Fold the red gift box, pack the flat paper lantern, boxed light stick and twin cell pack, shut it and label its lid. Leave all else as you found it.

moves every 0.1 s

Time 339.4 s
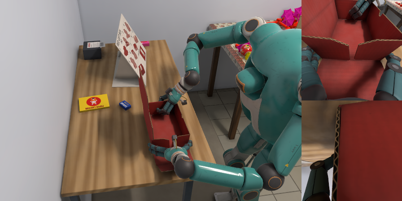C538 R509718513434574488513496401005t500488628i512510629m488511629e560667593 L520716456484544589598501517126t500589637i512412637m488415640e603698400

R501510499 Lt500498502i500501501m500501501
R501511500500499502500 Lt500498501m500501500
R501512500 Lm500501500
R501514500 Li500502501m500500499
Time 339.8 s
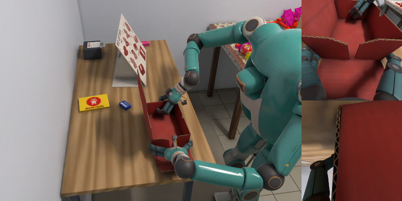C538 R509718513434574488514497401005t500488628i512510629m488511629e560667592 L520716456484544589598501517126t500590636i512410636m488415639e603698400

R501515500 Lt500498501
R501516500 L499500500t500496503i500505503m500502502
R501517500 Lt500493504i500508504m500505503
R501517500500500503500 Lt500492505i500509505m500506504
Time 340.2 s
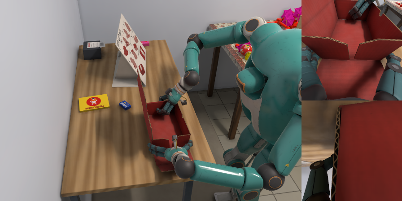C538 R509718512434574488514497401005t500488628i512510629m488510629e560667592 L520717456484544589598500517126t500589637i512411637m488415640e603698400

Lt500494503i500506503m500504502
Lt500497502i500503502
Lt500499501i500501501m500501501
Lt500500499m500501500
R501516500 L498500501t500499500i500501500m500501500
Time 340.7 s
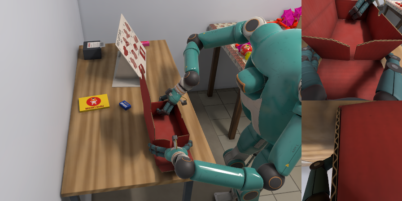C538 R509718512434574489514498401005t500488628i512509629m488510629e560667592 L520717456484544589598500517126t500589637i512412638m488415640e603698400

R501514500 L497500502500502501500i500501500m500501500
R501513500 L497500501t500501500i500499499m500499499
R501511500 L499499497t500502498i500497498m500497498
R501510500 L500498490t500503497i500496497m500496497
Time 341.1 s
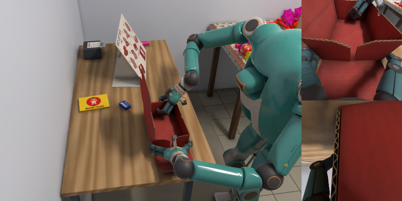C538 R509718512434574489514498401005t500488628i512510629m488510629e560667592 L520716456485543589599501516126t500590636i512411637m488414639e602698400

R501509500 L502495484499501501500t500506495i500492496m500491494
R501508500 L504492482499500502500t500511491i500489494m500485491
L505487484500500503500i500491494
L506484487500499504500
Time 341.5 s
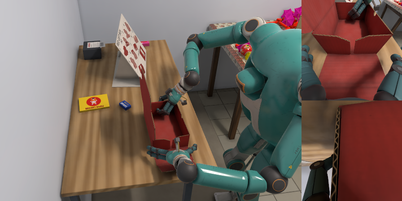C538 R509718512434574489514498401005t500488628i512510629m488511629e560667592 L521712449484544589599505515126t500600628i512400630m488400630e605697396

Rt500510495i500494497m500492496 L506483488499499505500i500498498m500498498
L505486490499500504500t500501499i500497498
L503493494500500502500
hold
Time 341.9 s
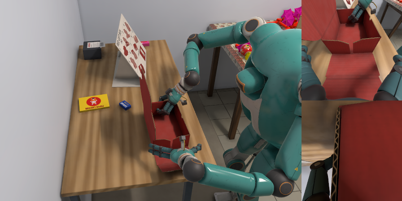C538 R509718512434574489514497401005t500488628i512510629m488511630e560667592 L524707445481544588598511516126t500602626i512398629m488399630e608697393

hold
hold
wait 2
L498501500
hold
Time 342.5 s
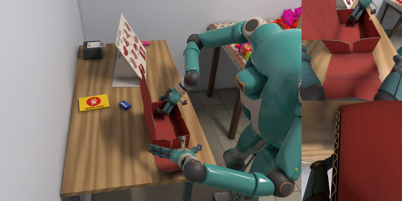C538 R509718512434574488514497401005t500488628i512510629m488511630e560667592 L524707445481543588598510516126t500602626i512398628m488399630e608697393

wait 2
Lt500500501i500501501m500499500
Lt500495505i500506505m500505504
Lt500485512i500516511m500515511
Lt500478517i500523515m500523515
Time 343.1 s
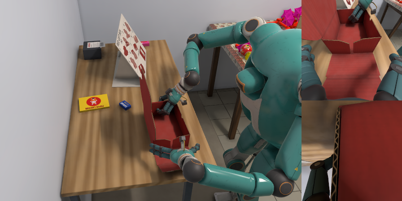C538 R509718512434574488514497401005t500488628i512510629m488511630e560667592 L523707445481543588598510516126t500593634i512408636m488408636e608697393

Lt500478515i500522513m500522513
Lt500486509
hold
Lt500498501
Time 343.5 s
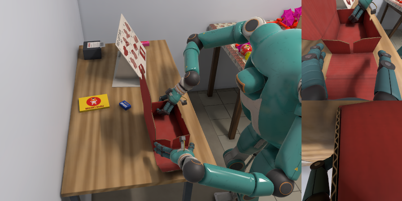C538 R509718512434574488514497401005t500488628i512510629m488511630e560667592 L523707445481543588598510516126t500575646i512425646m488425646e608697393

hold
L500500499499500500500t500493500i500507500m500507500
L502499495497500499500t500488500i500512500m500512500
L505498490494500499500i500512500m500511500
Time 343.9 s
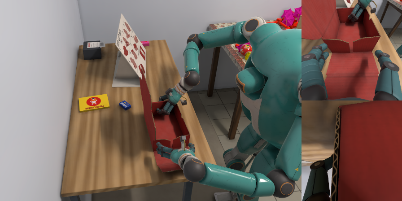C538 R509718512434574488514497401005t500488628i512510629m488511630e560667592 L524706444481546587598510516113t500566646i512435647m488435647e608696392

L508496485491500498500t500492499i500511499m500510499
L509495482489499497500t500494500i500511500m500511500
L509495480489499497500t500494500i500512500m500511500
L509495481489500498500t500494500i500512500m500512500
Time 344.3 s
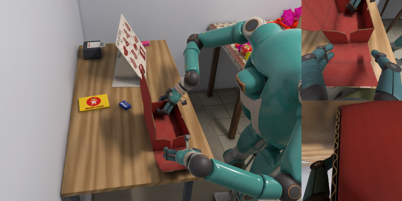C538 R509718512434574488514497401005t500488628i512510629m488511630e560667592 L529705436482560578598509516091t500558646i512449647m488448647e610692385

L509495481489500498500t500493500i500512496m500511497
L509495481489500497500t500492499i500512490m500511492
L509495481489500497500t500492499i500513485m500513485
L509494481489500497500t500491497i500511488m500512487
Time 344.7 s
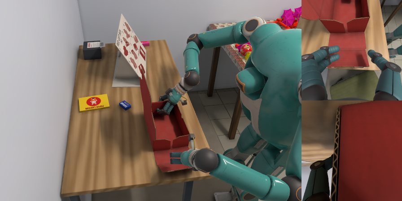C538 R509718512434574488514497401005t500488628i512510629m488511630e560667592 L533702427484573566599508514065t500548645i512467634m488466635e611686378

L508495481488499497500t500491493i500505494m500510492
L506498482488499497500t500490490i500503498m500503497
L503503483487500497500t500487487i500503500m500503500
L500507484486500497500t500489491i500503500m500502500
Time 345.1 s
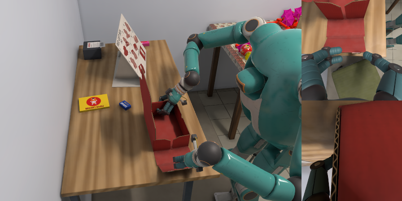C538 R509718512434574488514497401005t500488628i512510629m488511630e560667592 L535703419487585551599507514044t500533633i512472631m488472631e611680373

L496511485485500496500t500495499i500502499
L494514486485499496500t500506504i500501500
L494515488486499497500t500501499
L495516490487500498500t500498496
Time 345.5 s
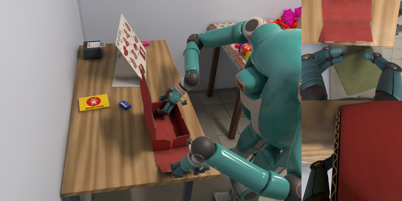C538 R509718512434574488514497401005t500488628i512510629m488511630e560667592 L533709413491594532599505514042t500532632i512473631m488473631e607676372

L496516493490500498500t500496496
L498517497492500498500
L499518500494500499500t500498500
L499518502495500499500
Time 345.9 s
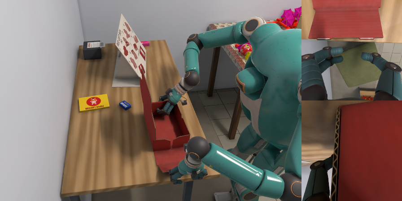C538 R509718512434574488514497401005t500488628i512510629m488511630e560667592 L533717412493598521599504513039t500529630i512473631m488473631e605677374

L499519502496500499500
L499515501496500500500
L500509500
hold
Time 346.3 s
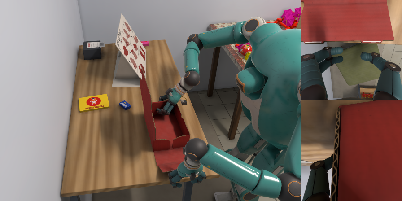C538 R509718512434574488514497401005t500488628i512510629m488511630e560667592 L533722412494598516599504513038t500528630i512473631m488473631e604678375

hold
hold
L498500509
L496500518
L495500524
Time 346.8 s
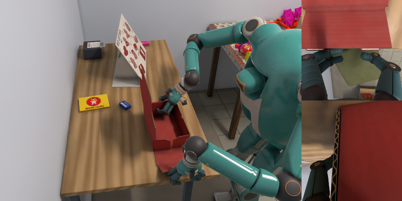C538 R509718512434574488514497401005t500488628i512510629m488511630e560667592 L532722416494598516599504513038t500528630i512473631m488473631e603679377

L494500527
L495502526
L496504520
L497503515
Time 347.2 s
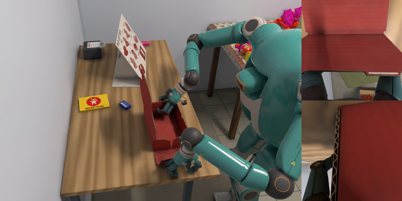C538 R509718512434574488514497401005t500488628i512510629m488511630e560667592 L530722426494598517599504513038t500528630i512473631m488473631e598681382

L498501510
L498500507
L498500505500500500500
L499496504504500500500
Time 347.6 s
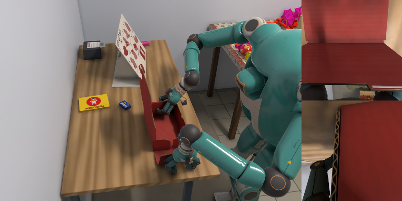C538 R509718512434574488514497401005t500488628i512510629m488511630e560667592 L530722429494598517599504513038t500528630i512473631m488473631e597682384

L499491504507500501500
L498487504508500501500
L498485506509501502500
L497485508509504504500
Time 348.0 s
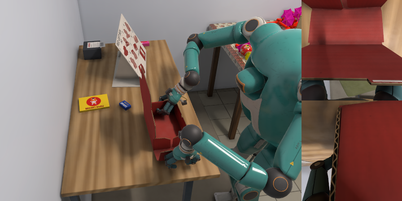C538 R509718512434574488515497401005t500489628i512510629m488511630e560667592 L529717432492595529599505514038t500528630i512473631m488473631e598682383

L497486509508507506500
L495486510508516511500
L493487511508525517500
L490487512505534524500i500499499
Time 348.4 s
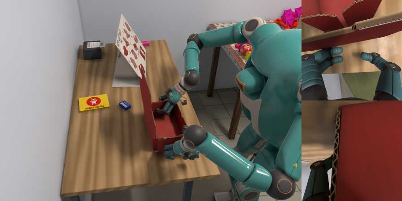C538 R509718512434574488515497401005t500488628i512510629m488511630e560667593 L527710436485589543597521492038t500528630i512473631m488473631e600682381

L486486514502539531500
L483486519498541536500
L482488523494540538500
L483491527489537537500
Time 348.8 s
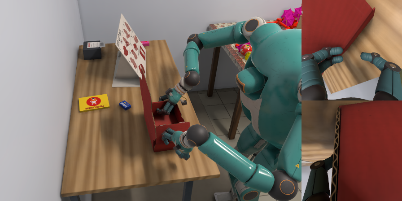C538 R509718512434574488515497401005t500488628i512510629m488511630e560667592 L520704444470578554555561443038t500528630i512473630m488473631e601682381

L484495529484532536500i500499501e493503508
L488499529481526531500e492503509
L492503525479518525500
L496508517480509518500i500498503
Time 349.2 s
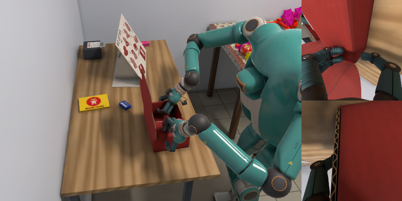C538 R509718512434574488514497401005t500488628i512510629m488511630e560667592 L515702456454575548498553415037t500528630i512475629m488473631e597683384

L499514509482501511500i500497503
L501516504485496506500
L502515501486493505500i500499502
L502513500488492504500
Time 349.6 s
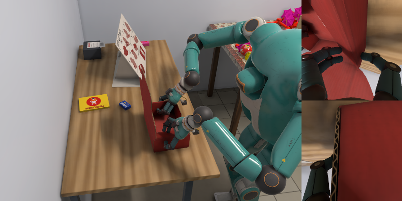C538 R509718512434574488514497401005t500488628i512510629m488511630e560667592 L515707458443577529495531405039t500528630i512471631m488473631e595684388

L502511500489492503500
L502508500490493503500i500502500
L502506501492495503500
L501504500495497502500
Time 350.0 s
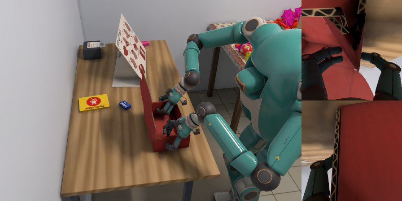C538 R509718512434574488514497401005t500488628i512510629m488511630e560667592 L516711458437577512503517402039t500529630i512471632m488473631e593687392

Li500502499
Li500503499
hold
Lt500496500i500502499m500504500
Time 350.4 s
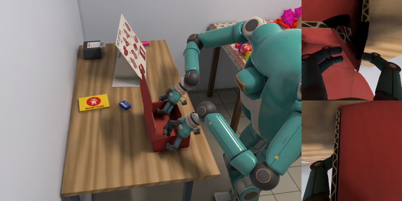C538 R509718512434574488514497401005t500488628i512510629m488511630e560667592 L516711458437577510504516401039t500528630i512471632m488473631e593687393

L500502499500498500500t500490500m500505500
L501503499501496501500t500501500m500505500
L503503501501496501500t500503499m500505500
L503503501500496501500i500501499m500505500
